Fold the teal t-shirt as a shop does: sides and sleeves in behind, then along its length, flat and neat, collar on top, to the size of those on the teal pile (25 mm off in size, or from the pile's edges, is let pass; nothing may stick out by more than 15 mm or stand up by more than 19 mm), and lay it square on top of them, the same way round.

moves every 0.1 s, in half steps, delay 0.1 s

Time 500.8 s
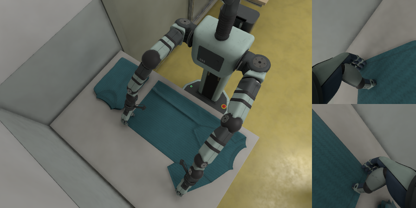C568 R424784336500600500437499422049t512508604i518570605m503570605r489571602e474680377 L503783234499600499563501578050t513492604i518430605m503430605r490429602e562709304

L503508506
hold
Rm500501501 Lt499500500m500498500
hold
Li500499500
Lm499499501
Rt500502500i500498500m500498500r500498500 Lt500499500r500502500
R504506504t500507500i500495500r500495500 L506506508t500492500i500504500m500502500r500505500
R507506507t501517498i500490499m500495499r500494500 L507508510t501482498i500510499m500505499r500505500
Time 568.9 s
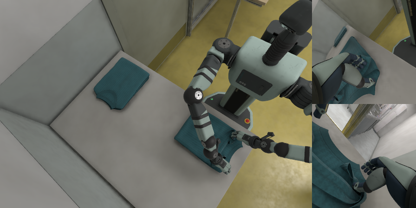C568 R561780262500600500578500437044t513511604i518567605m503567605r489568602e522699335 L592780298500600500578500437044t512488605i518432605m503432605r489432602e661690259

R517498491 L517500488
R517498491 L517500488
R517498488 L515500490
R515500490 L515498490i500500499
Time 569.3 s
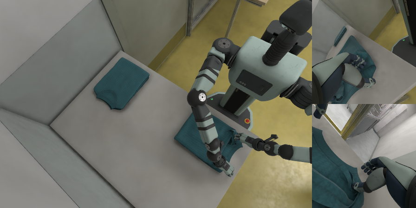C568 R565780259500600500578500437044t513511604i518567605m503567605r489568602e526699333 L596780295500600500578500437044t512489605i518432606m503432605r489432602e666690260

R517498491 L517496488
R515484490 L517486488
R513468493 L517472488
R500452503504500504500 L510454493496502496500
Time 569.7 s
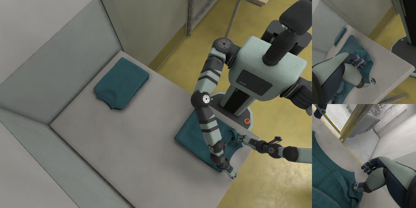C568 R568779256500600500578500437044t513511604i518567605m503567605r489568602e530700331 L599779291500600500578500437044t512489605i518432605m503432605r489432602e672690262

R488438516507500510500 L503440497493500490500
R469428529509500511500 L496428501490500487500
R453422541510500513500 L494422506487500485500
R444424546512500514500 L492422509487500485500e478440509
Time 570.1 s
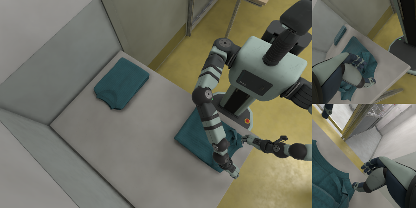C568 R566767258494600505577507437044t513511604i518567605m503567605r489568602e529689332 L601767290505600496577493437044t512489605i518432605m503432605r489432602e674682265

R442430549512500514500e481440529 L490422510488500486500e473442513
R446438548512500514500e484450529 L490432510490500487500e473446513
R450442543510500513500 L493442507491500489500
R458452535506500508500 L494456506494500492500
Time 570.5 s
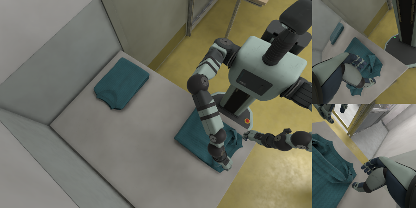C568 R553751269484598513576520438044t513511604i518567605m503567605r489568602e524674339 L599750291516598487576479438044t512489605i518432605m503432605r489432602e669669267

R472464526504500504500 L496472507497500494500
R485480516 L499486504
L499496501499500499500
hold
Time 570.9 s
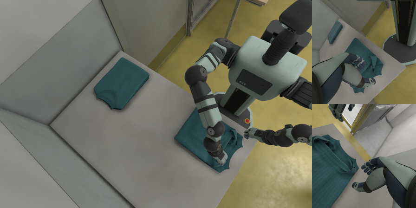C568 R546743274480597516575526439044t513511604i518567605m503567605r489568602e523668344 L598743292520597484575474439044t512489605i518432605m503432605r489432602e667664270

hold
R492500511 L490500502501500501500t500499500i500501500m500501500r500501500
R485498522499500499500 L482502499t500498500i500502500r500502500
R482498527497500497500 L474504498501500501500t501497500
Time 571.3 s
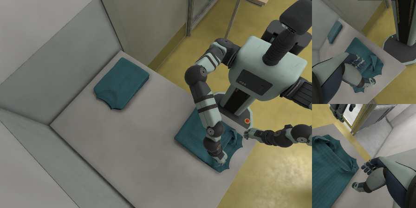C568 R546744275480597516575526439044t513511604i518567605m503567605r489568602e522667345 L598744292520597484575474439044t512489605i518432605m503432605r489432602e666663270

R482500530497500497500 L472506498501500504500t501491499i500505500m500502500r500503500
R481502532497500497500 L472508498501500504500t500498500i500502500m500503500
R478504534497500497500 L470508496503500503500t500495499i500503500r500503500
R477506539496500496500 L465510496504500504500t501488497i500507499m500505499
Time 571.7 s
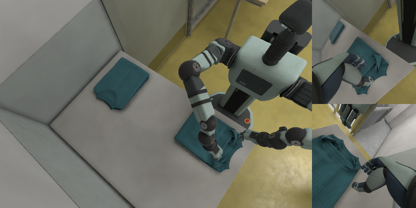C568 R542744281482597515575523438044t513511604i518567605m503567605r489568602e516667351 L592745290518597485576477439035t513483604i518436605m503434605r489435602e661663268

R474508542496500496500 L460512495503500506500t500499500i500502500m500502500r500503500
R471510547497500494500 L459516497503500506500m501500500r500503500
R471514550497500494500 L458518498503500506500t500498500i500502500m500501500r500505500
R473518551494500494500 L456522499503500506500t500502501i500500501r500502500
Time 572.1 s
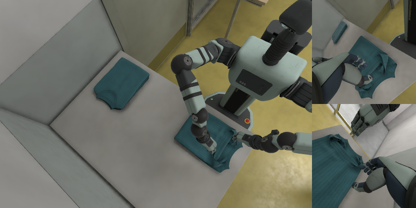C568 R536746289485598512576519438044t513511604i518567605m503567605r489568602e508667360 L583748289515598488576481438028t513479604i518439605m503437605r489438602e653665266

R473520551494500494500e461520552 L456524502504500507500t500498500i500504500m500504500r500504500
R474524553496500493500e463526550 L458526507504500507500t499499501i500504501m500504501r500503500
R478526554496498493500e467526552 L461528509504500507500t500497500i500505500m500504500r500505500
R480526553494500494500 L462530513506500508500t500496500i500505500m500505500
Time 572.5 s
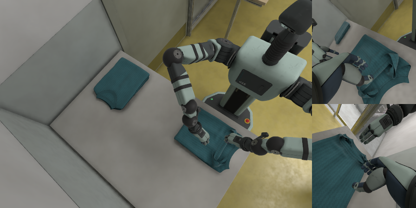C568 R530751300490599508577513437044t513511604i518567605m503567605r489568602e499671371 L573754289511599491577486437025t513478604i518442605m503440605r490443602e644668263

R483530553494500494500 L464532518506500508500t500496500i500505500m500505500r500504500
R485534553496500493500 L466534520506500508500i500504500m500505500r500503500
R487540554496500493500 L468536522507500510500t500496500i500504500m500505500r500504500
R491542547494500494500 L471536519506500508500t500498500m500501500
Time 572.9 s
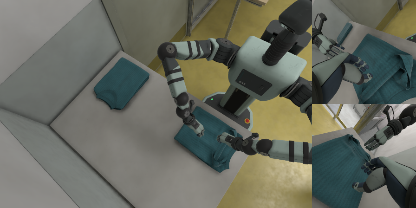C568 R527758312495600504577506437044t513511604i518567605m503567605r489568602e494676384 L564761293505600496577493437015t513474604i518448606m503446605r490447602e637675261

R494544538494500494500 L476538516504500507500t501492498i500506498m500502499
R496542527 L482536513503500506500t499500500i500501500m500501500e479538493
R499540518500500497500 L489534512t500499500i500501500m500501500
R500538511 L494532506t500493498i500504499m500502500
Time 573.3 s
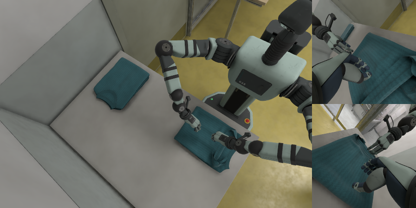C568 R525767320499600500578501437044t513511604i518567605m503567605r489568602e491683391 L558769296500600500577500437006t513469604i518453605m503449605r490450602e631682260

R500536506 L497532506t500501500i500499500m500501500
R500534503 L497528506t500499500i500501500
R501532504 L499526504t500495498i500503499m500502499
R503528503 L500526503t500502500i500499500m500499500
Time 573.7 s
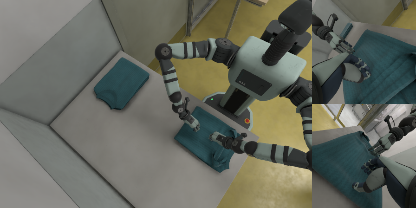C568 R525776322500600500578500437044t513511604i518567605m503567605r489568602e490687390 L557777297500600500577500437004t513468603i518453605m503450605r490450602e627687260

R501526501 L501524501t500503501m500501500
R501516501 L503512500i500496501m500500501
hold
Lt500498500i500501500r500503500
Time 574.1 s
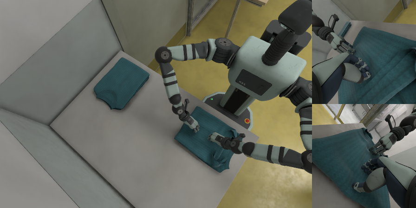C568 R525781322500600500578500437044t513511604i518567605m503567605r489568602e489690388 L556781298500600500577500437005t513470604i518452605m503451605r490450602e626690260

L501500501t501492498i500505499m500502499r500506500
L501500501t501491497i499506498
Lt500494498m500502499r500504500
R501498499 L503500500t500499500i500501500
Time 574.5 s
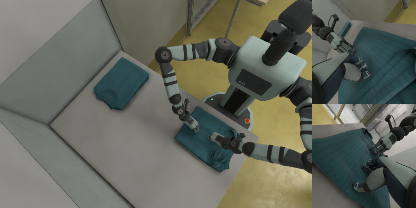C568 R525781322500600500578500437044t513511604i518567605m503567605r489568602e489690388 L556781298500600500577500437000t513465603i518455604m503452605r489455603e626690260

R504498499 Lt500502500i500500501
Lt500502501m500499501
L503498500t500502501r500501499
Lt500502501i500499500
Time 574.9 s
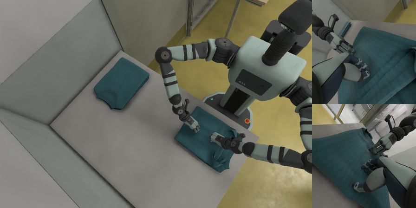C568 R525781322500600500578500437044t513511604i518567605m503567605r489568602e489690388 L557782298500600500577500437000t513466603i517455605m503452605r489457603e626690260

Lr500502500
Lm500501500
hold
R501500501
R501502501
R501504501
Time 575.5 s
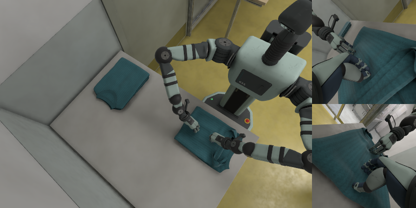C568 R525781322500600500578500437044t513511604i518567605m503567605r489568602e489690388 L557781298500600500577500437001t513467604i517454605m503453605r489459602e626690260

Lt500501500
R503502500
R503502500
R500502500
